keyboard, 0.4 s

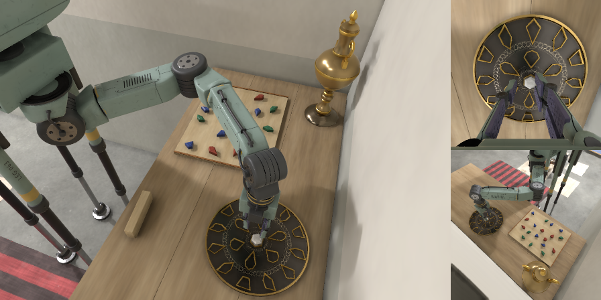R 82 728 366, 1 100 0, 96 -1 -29, 34. Base. Camera 794, 0 76 65, 100 0 0

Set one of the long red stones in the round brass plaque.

> a35 r11 w84 q10
